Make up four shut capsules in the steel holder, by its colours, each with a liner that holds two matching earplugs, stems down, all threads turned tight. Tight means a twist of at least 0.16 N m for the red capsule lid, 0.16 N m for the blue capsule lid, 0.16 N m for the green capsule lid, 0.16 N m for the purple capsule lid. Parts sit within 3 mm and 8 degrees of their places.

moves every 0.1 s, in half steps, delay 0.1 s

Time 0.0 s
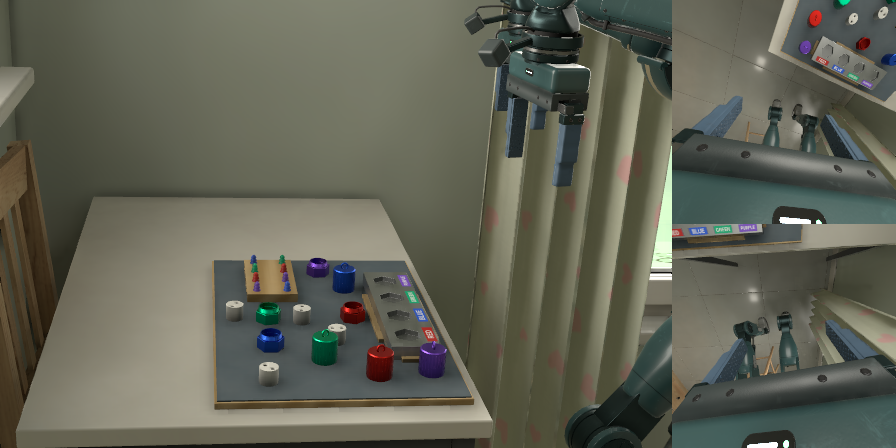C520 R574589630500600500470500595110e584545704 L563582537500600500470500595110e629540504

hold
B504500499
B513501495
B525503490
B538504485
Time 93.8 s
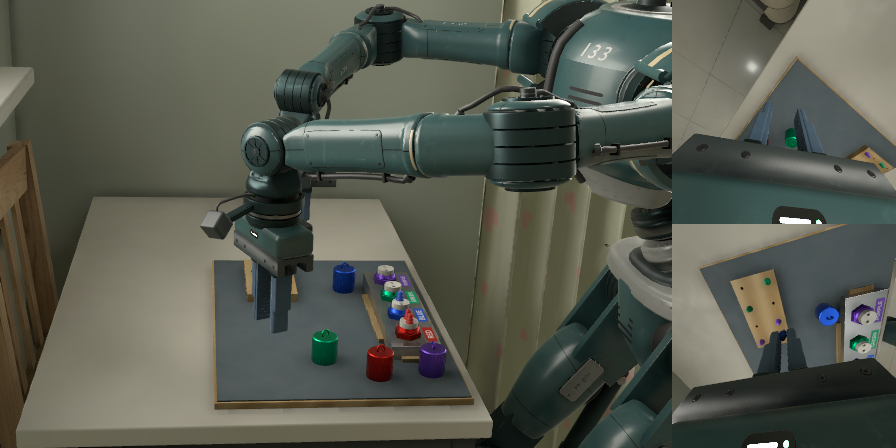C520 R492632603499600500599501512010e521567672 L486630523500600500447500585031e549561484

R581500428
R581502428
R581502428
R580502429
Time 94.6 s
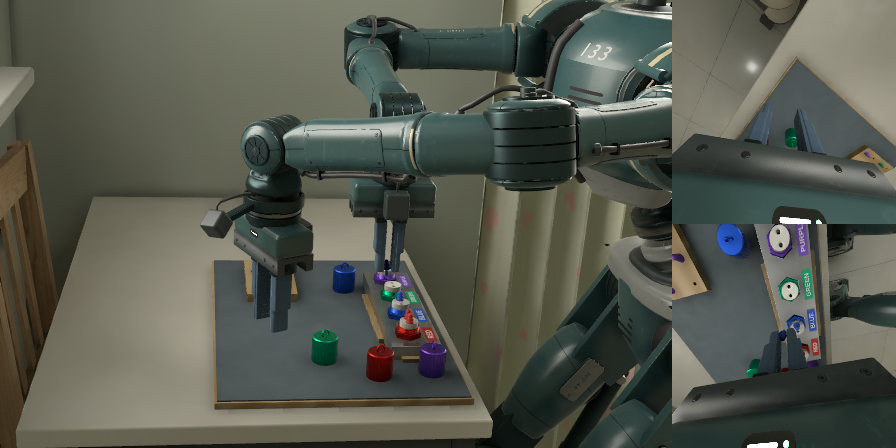C520 R525633574500600500599500512010e517569649 L486629523500600500447500585031e549561484

R513528486
R504522495
R500512500
hold
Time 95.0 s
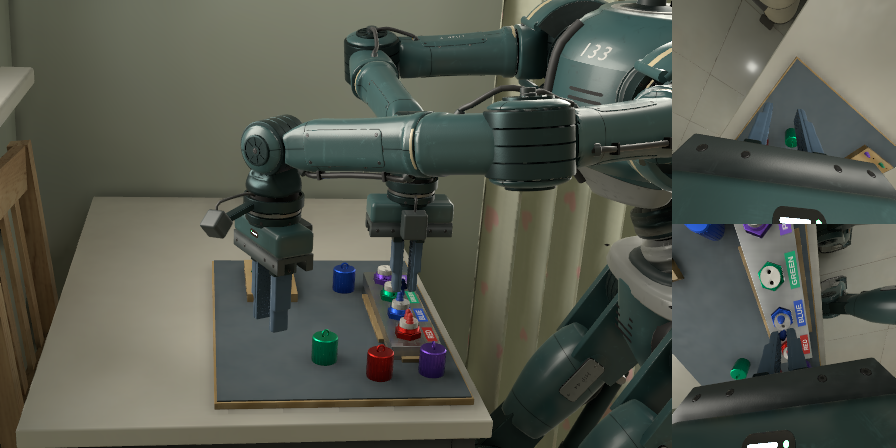C520 R529638570500600500599500512010e517572644 L486629523500600500447500585031e549561484

hold
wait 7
R497502499
R497504499
R500506500
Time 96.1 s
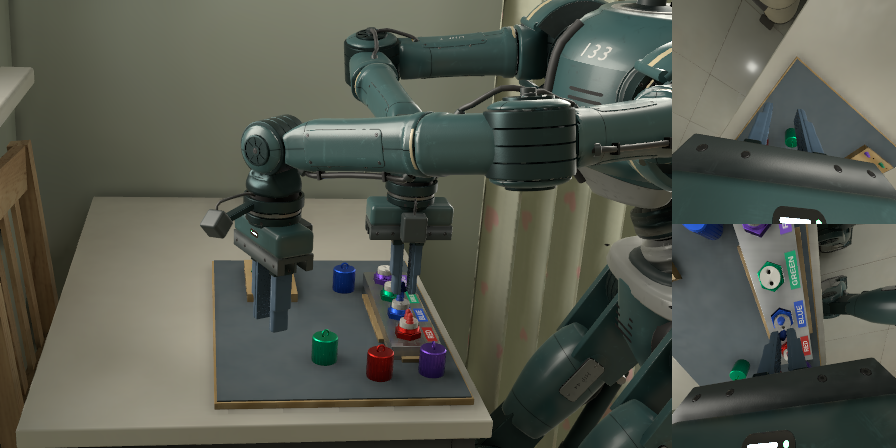C520 R529638570500600500599500512010e517572644 L486629523500600500447500585031e549561484

R500506500
R500508500
R500508500
R500506500
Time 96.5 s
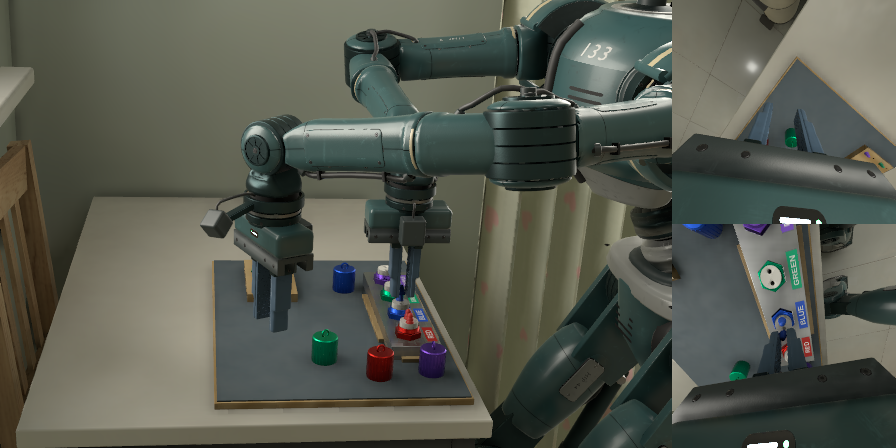C520 R529640570500600500599500512010e517573644 L486629523500600500447500585031e549561484

R500506500
R500510500
R500512500
R500512500
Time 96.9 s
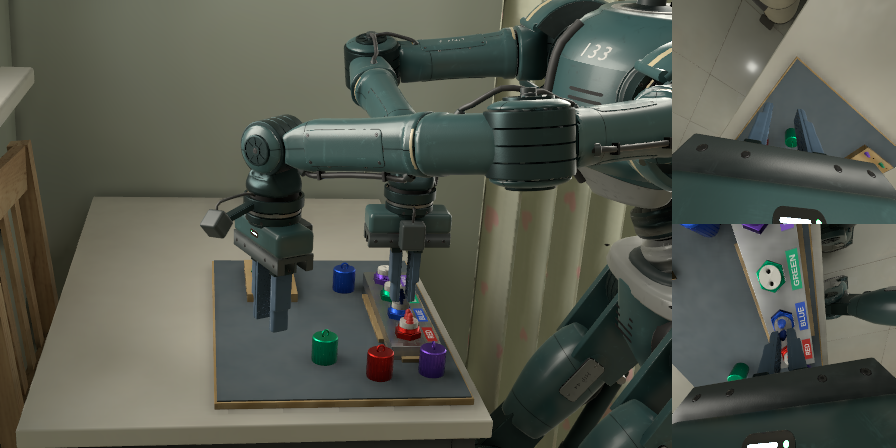C520 R529642570500600500599500512010e517574644 L486629523500600500447500585031e549561484

R502510499
hold
hold
hold
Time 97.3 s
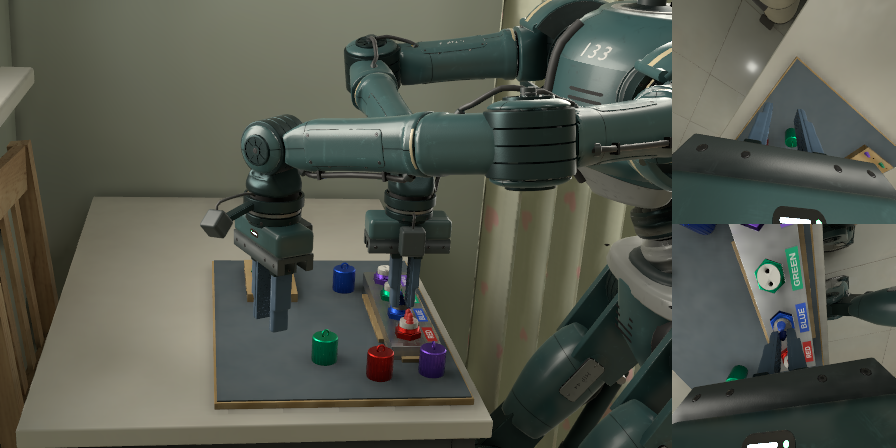C520 R529643570500600500599500512010e517575644 L486629523500600500447500585031e549561484

R501502502502500499507
hold
hold
hold
R500494500
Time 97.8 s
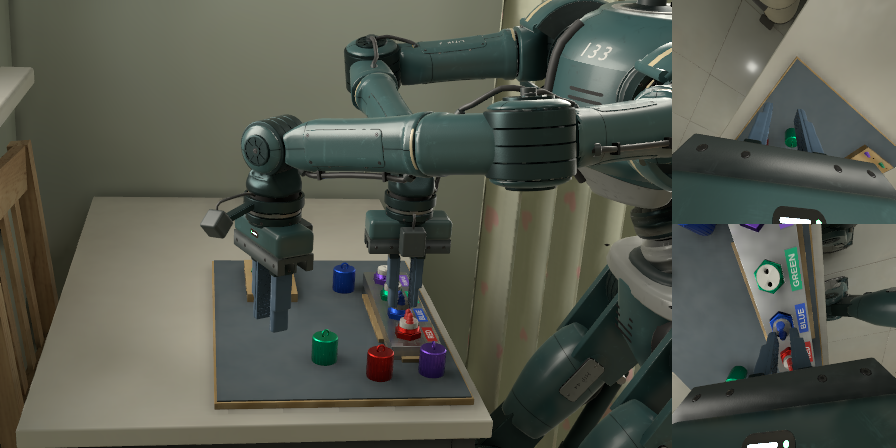C520 R529643570500600500599500512017e517575643 L486629523500600500447500585031e549561484

R500480500
R496464500
R489452504
R473460513500500500505
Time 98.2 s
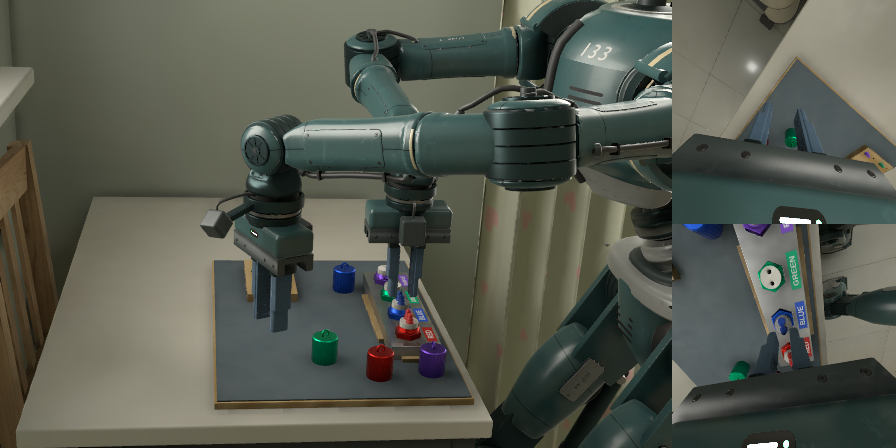C520 R528637570500600500599500512017e517571644 L486629523500600500447500585031e549561484

R451478522
R429494532
R410498540
R402500542
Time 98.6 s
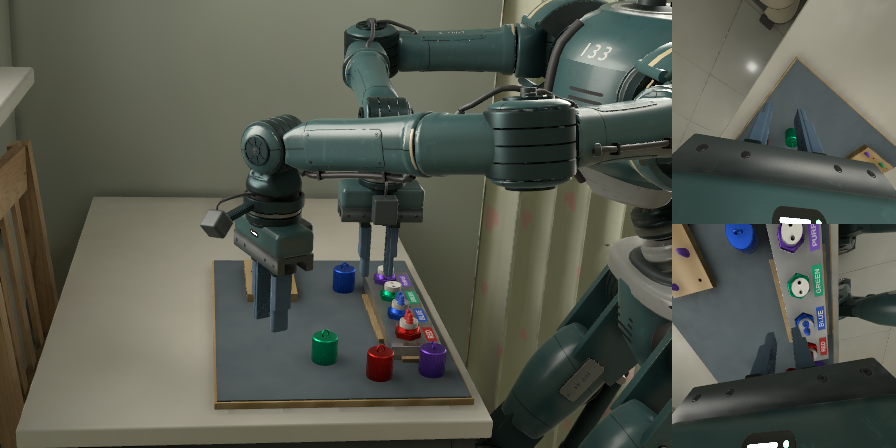C520 R514634576500600501599500512022e517569651 L486629523500600500447500585031e549561484

R399500544
R400506543498500501500
R400514546
R403528544
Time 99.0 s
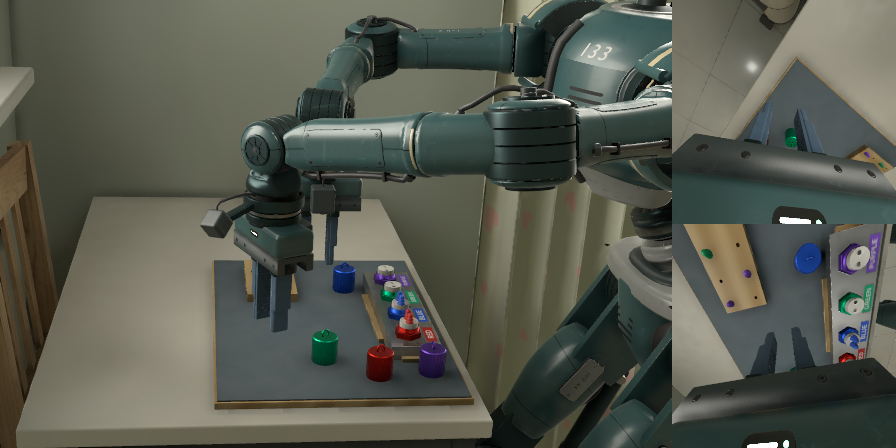C520 R494635586500600500599500512022e517570657 L486629523500600500447500585031e549561484

R410540540
R429544532
R451534522
R472520511
